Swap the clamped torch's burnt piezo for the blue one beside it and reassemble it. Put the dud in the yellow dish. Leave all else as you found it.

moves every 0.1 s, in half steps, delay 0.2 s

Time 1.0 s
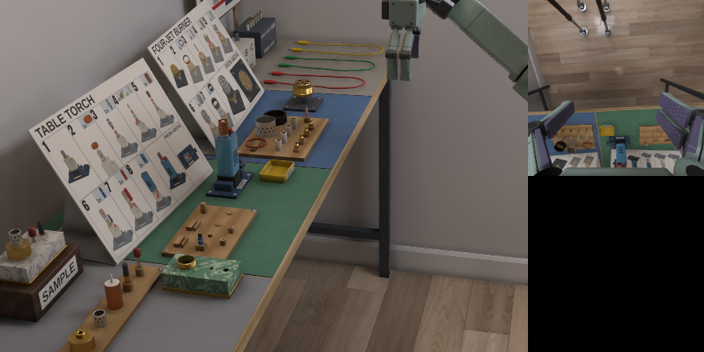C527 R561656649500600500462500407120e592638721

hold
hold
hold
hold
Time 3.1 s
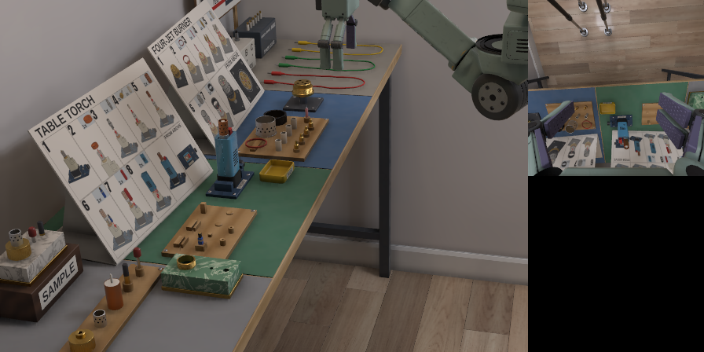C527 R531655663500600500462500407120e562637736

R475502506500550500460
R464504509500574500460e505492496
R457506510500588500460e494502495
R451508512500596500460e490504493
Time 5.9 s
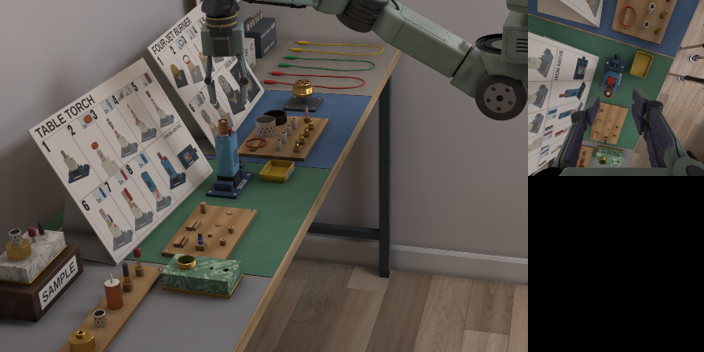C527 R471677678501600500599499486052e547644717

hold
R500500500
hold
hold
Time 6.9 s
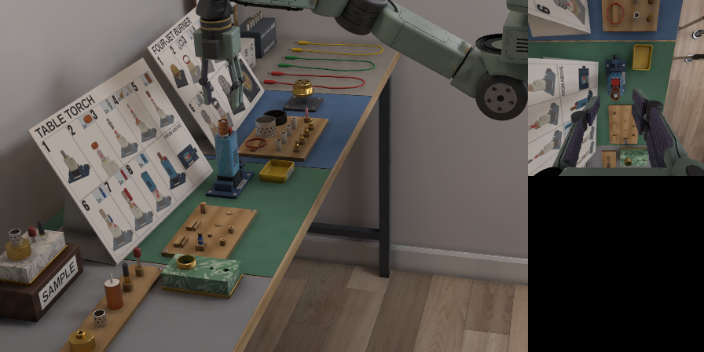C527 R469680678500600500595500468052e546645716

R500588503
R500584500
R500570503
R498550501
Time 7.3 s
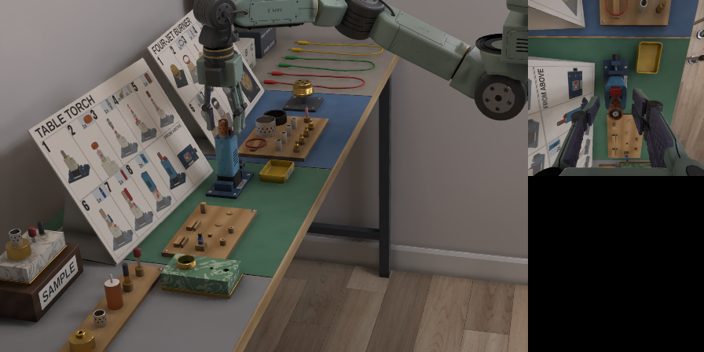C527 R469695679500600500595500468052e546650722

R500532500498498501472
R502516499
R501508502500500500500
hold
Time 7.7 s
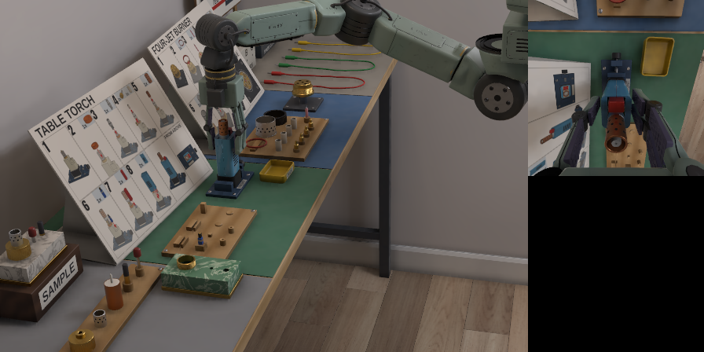C527 R469705679500600500595500469048e545654726

hold
hold
hold
hold
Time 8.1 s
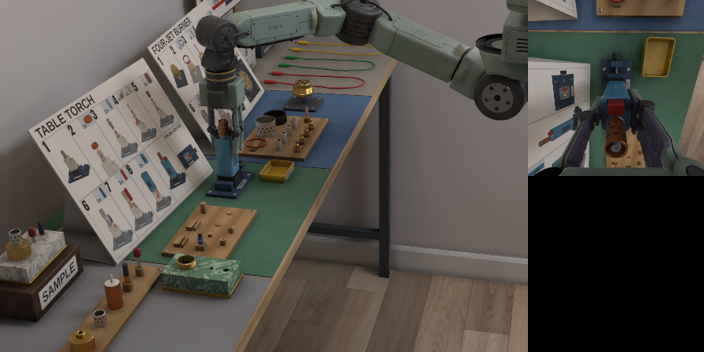C527 R469705679500600500595500469036e545654727

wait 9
R500492500
R500482500
R499478498
R499478498
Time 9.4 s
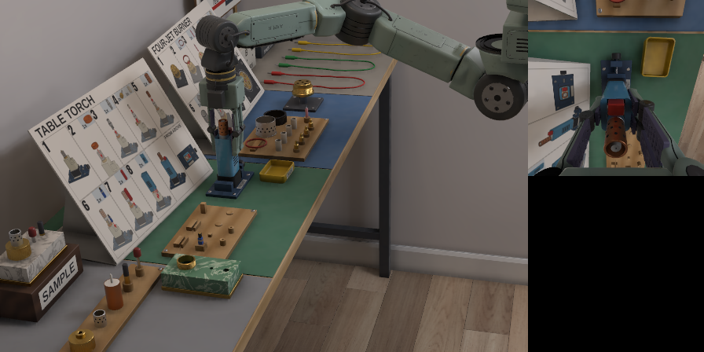C527 R469704679500600500595500469036e546654726

R500484500
hold
hold
hold
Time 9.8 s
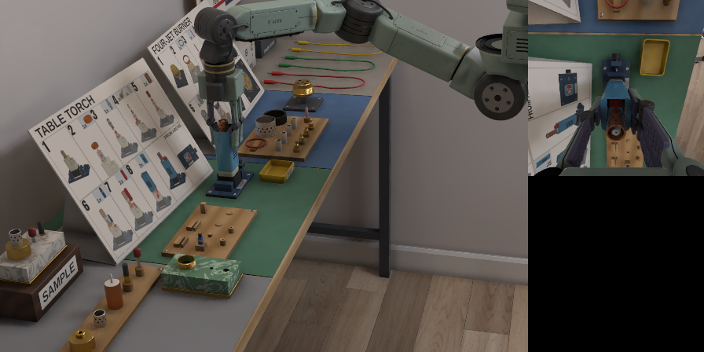C527 R469701679500600500595500469036e546653725

hold
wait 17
R500480500500500500507
R500458500
R500432500
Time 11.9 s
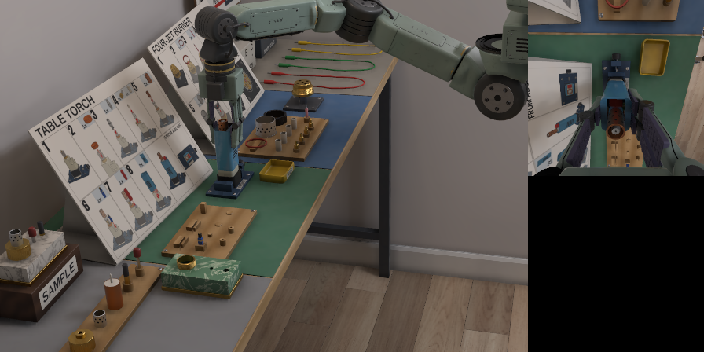C527 R469700679500600500595500469036e546653725

R500418500
R502410499
R502412499
R499422498
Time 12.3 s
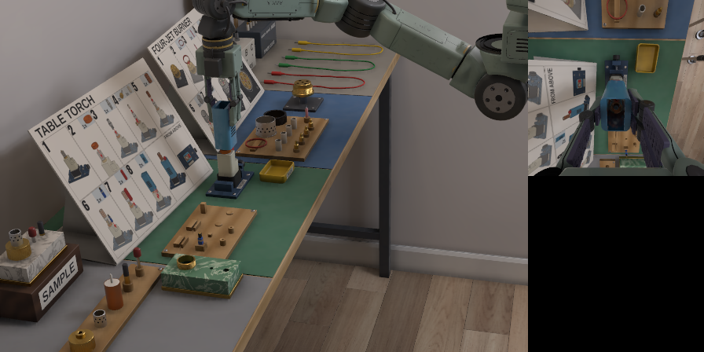C527 R469683679500600500595500469037e547646719

R500440500
R506456495
R516466488
R541476472
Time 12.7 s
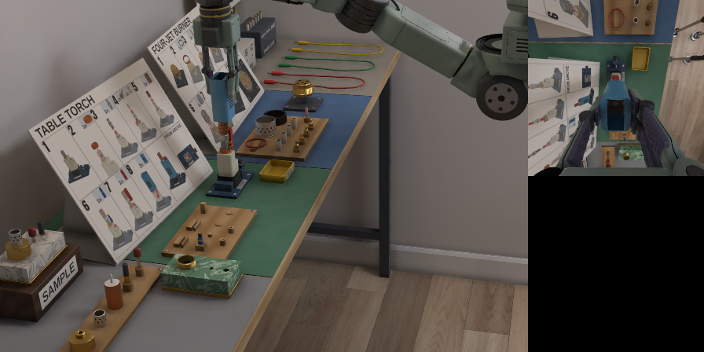C527 R469671679500600500595500469037e547643712

R562490459e523484538
R565520457e520496550
R552552463
R538578474
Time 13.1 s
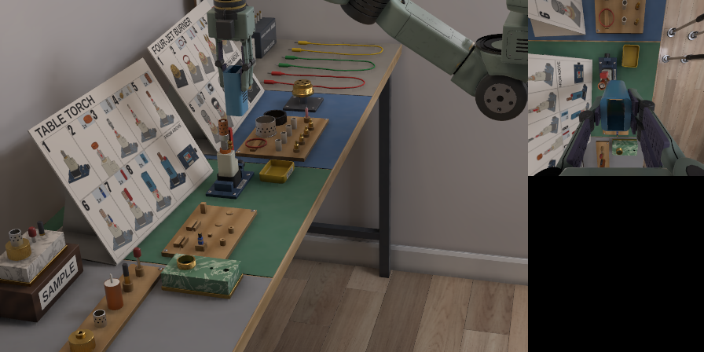C527 R480668671499600501595501469037e551639717

R525590484
R516592491
R508596494
R506596495
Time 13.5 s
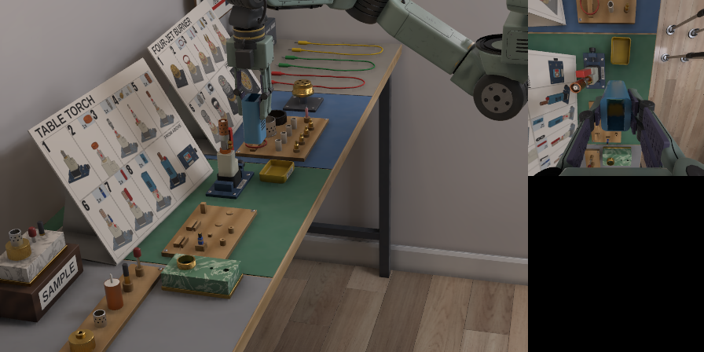C527 R486683667500600500595501469037e552642725

R505592496
R503580498
R502568499
R498550501
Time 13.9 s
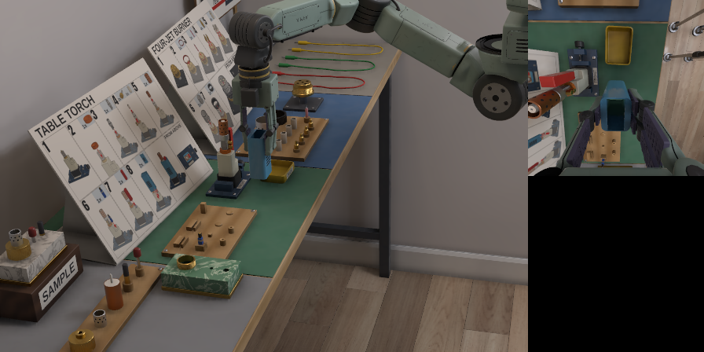C527 R487703666500600500595500469037e550648730

R500534500
R500518500
R501508502500500500515
hold
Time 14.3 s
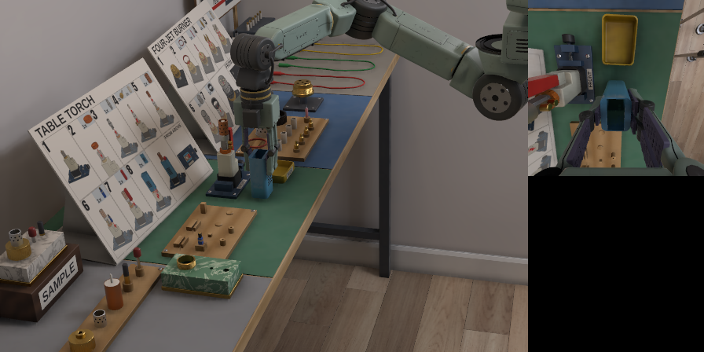C527 R487712666500600500595500469037e549653732

R500500500
hold
hold
hold
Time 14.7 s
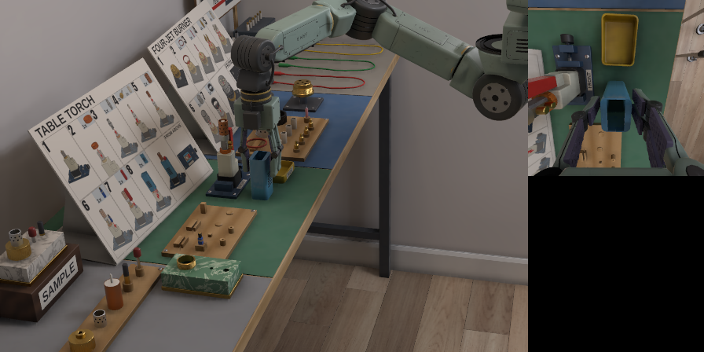C527 R487713666500600500595500469052e549653732

R501472504498500501500
R500442513497500502500e512488509
R501420532494500502500e514500525
R500422550491500502500e519504536
R489436573490500503500
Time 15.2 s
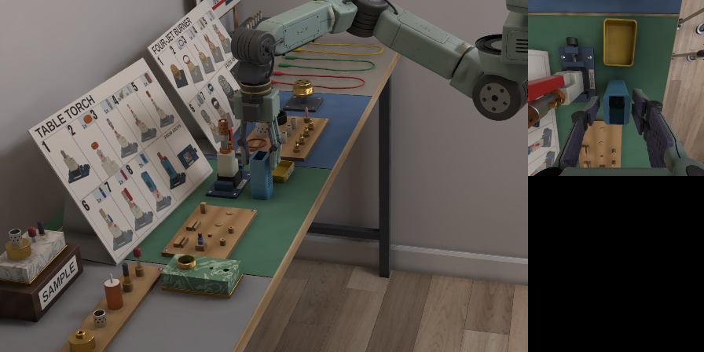C527 R487707668499600499595501469052e550652733

R478458584488500504500
R455482584487500502500
R438500574487500502480
R438520537490500503500
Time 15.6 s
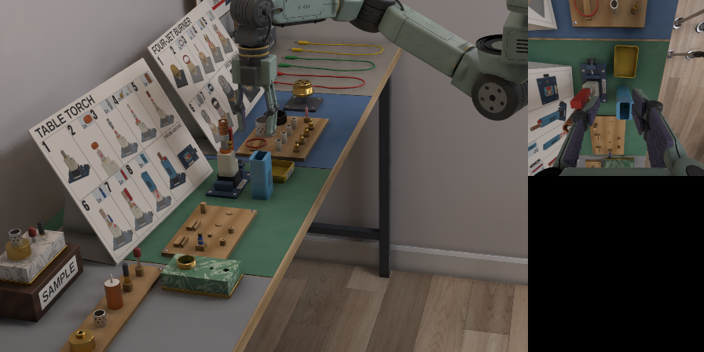C527 R485694681497600492595500469052e556652742

R449528498494500505500
R468526477
R485518476
R494510482
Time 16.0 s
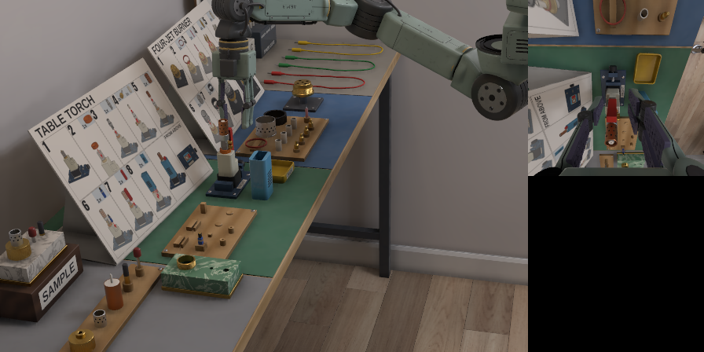C527 R473696690495598483595499469036e553658742

R498506487500500500468
R498504491
hold
R499500498
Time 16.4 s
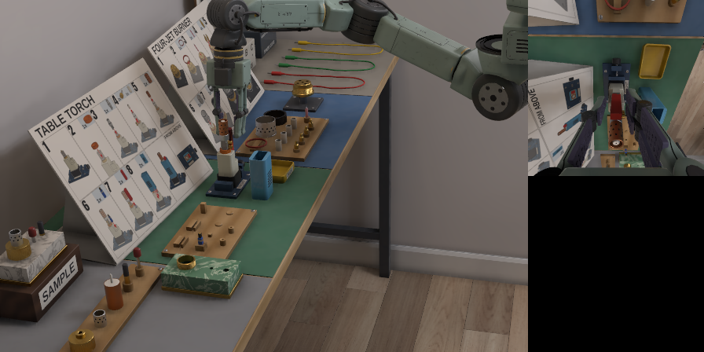C527 R471699686495598483595500469029e551659739

hold
hold
hold
hold
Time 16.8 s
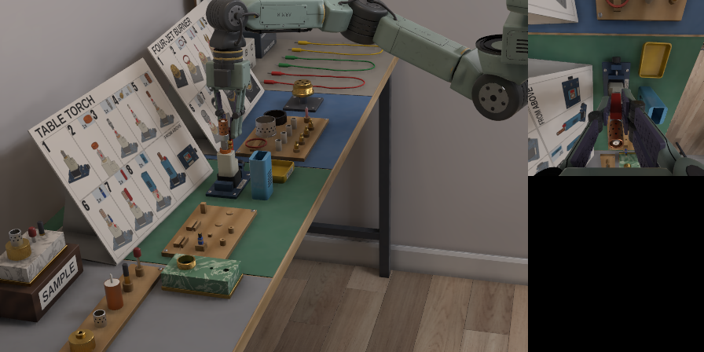C527 R471699685495598483595500469017e551659739

R500490500
R500480500
R500470500
R502468499
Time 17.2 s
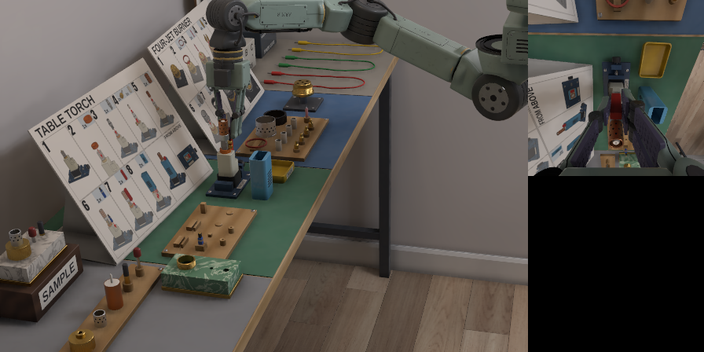C527 R471699685495598483595500469017e551659739

R512474499
R524482499
R556488501
R586494498
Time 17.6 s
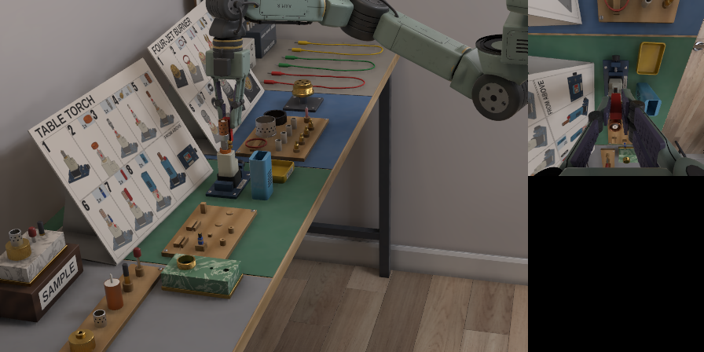C527 R472692685495598483595500469017e551656738

R603500498e556494565
R603508498e553502560
R597530500
R584550499
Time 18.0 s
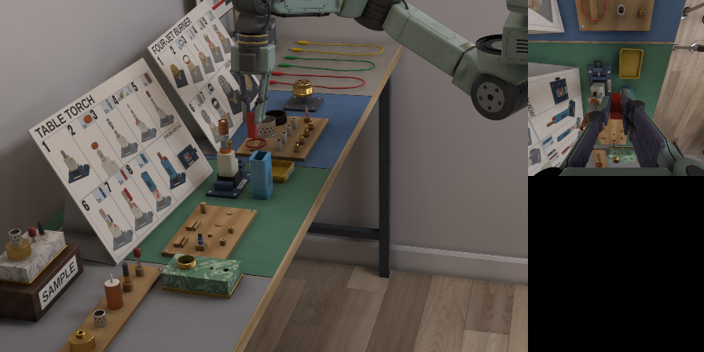C527 R490691685493598484595501469017e563653751

R564574499
R543586498
R526588498
R512576499
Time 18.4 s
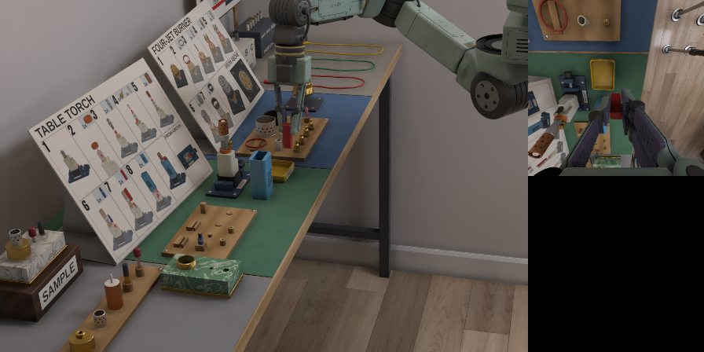C527 R505700684494598484595501469017e570656759

R503554500
R501534502
R501516502
R500508500500500500515
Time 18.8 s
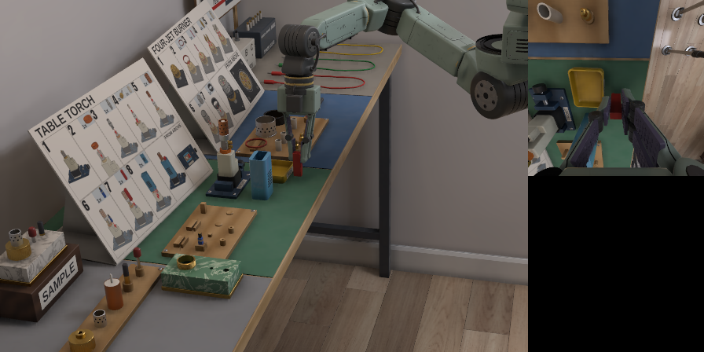C527 R508716684495598483595500469017e571662762

hold
hold
hold
hold
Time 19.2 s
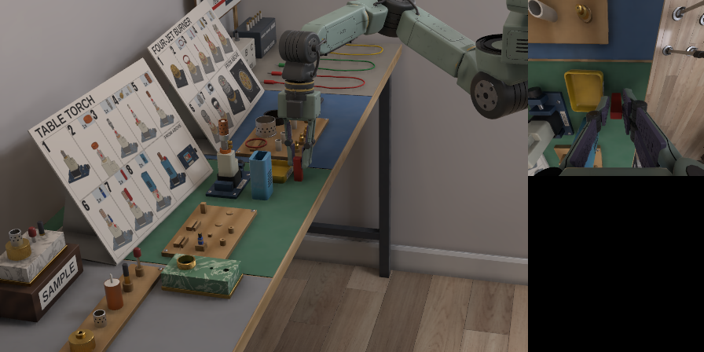C527 R508719684495598483595500469025e571663762

hold
R504476509e509496506
R505450516498500501500e517490510
R498438517488500504500
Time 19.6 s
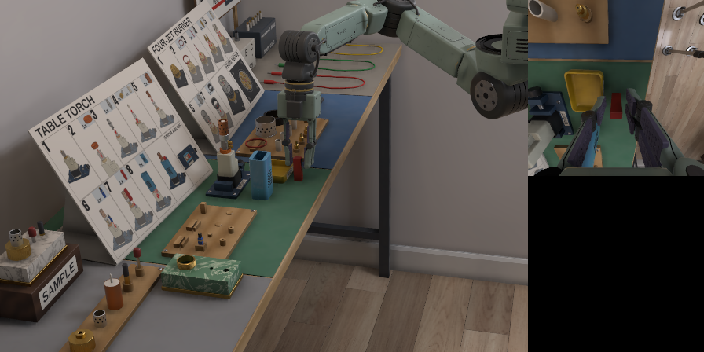C527 R508718684495598483595500469032e571663762

R484440512478500507484
R459448516469500508500
R433456520466500511500
R411470524468500511500
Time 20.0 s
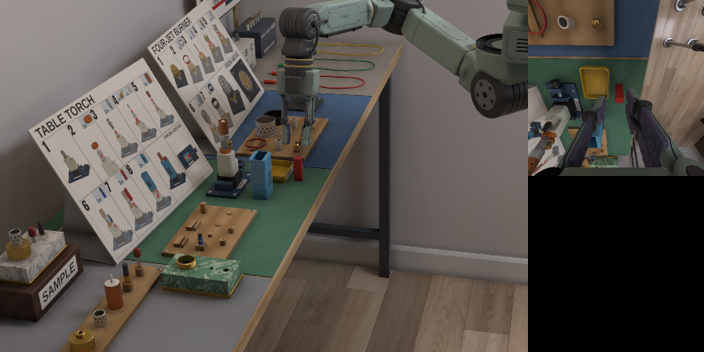C527 R506706688491596473595500469030e575663766

R400486523472500509500
R395502513476500508500e454550479
R396510505479502508500e448546471
R419518485485502506500
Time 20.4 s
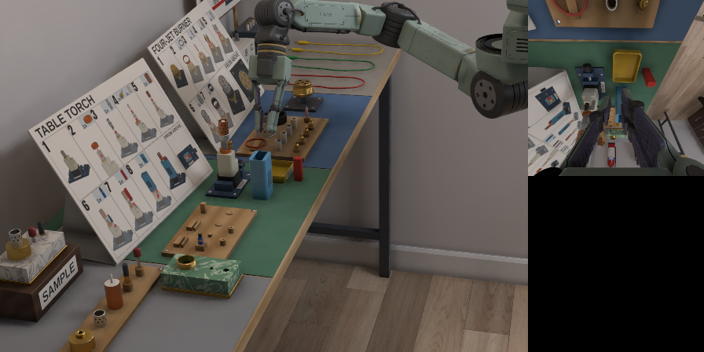C527 R485700693485585450595499469016e570674765

R446522471491500504500
R469520468
R488516477
R495510484
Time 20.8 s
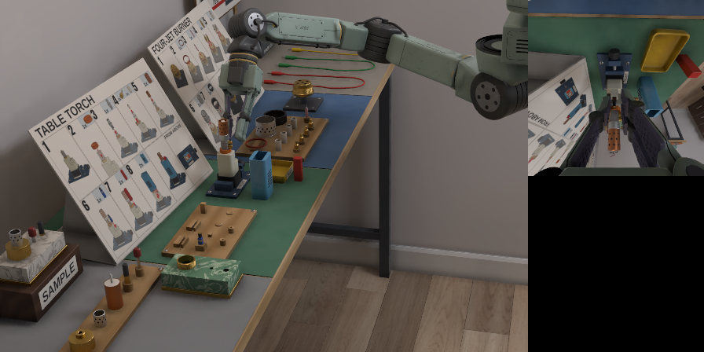C527 R472704689483581444595499470016e563679760

R497504490501502502484
R498502494
R500502497
hold
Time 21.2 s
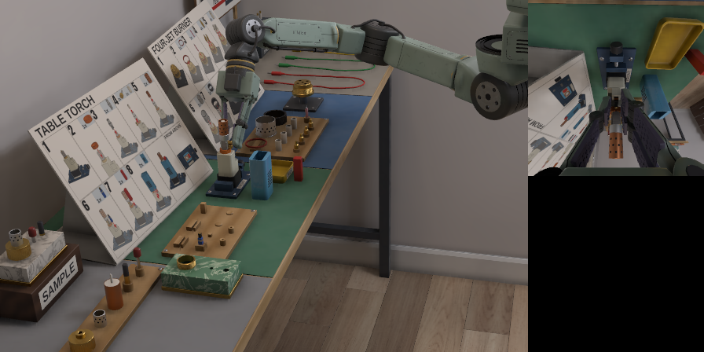C527 R471706686482581444595500469013e561680759

hold
hold
hold
hold
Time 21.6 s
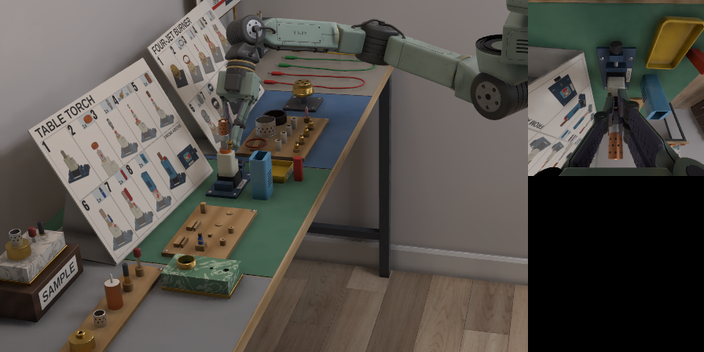C527 R471706686481581444595500469005e561680759

R500494500
R500488500
R500484500494500502500
R500484503490500503500
R501486504490500503500
